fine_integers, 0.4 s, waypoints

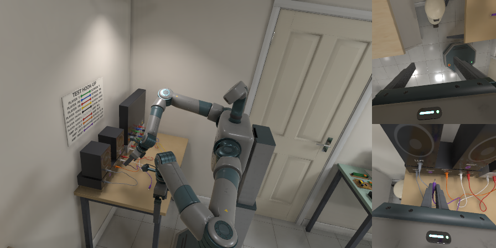R 658 9 976, 55 -6 -83, -10 -100 1, 10. L 333 421 1115, 0 0 -100, 0 -100 0, 128. Base. Camera 209 1126 1918, 8 -88 -46, -98 -16 13
65795,858,97580,29712,-1415,9012,1047,33261,42140,111522,31409,8,-26,12800,0,0,0

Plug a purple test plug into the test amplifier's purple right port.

71267,2146,88130,30056,-36,9099,46,33276,42163,111522,31412,11,-30,12800,-8,0,-2
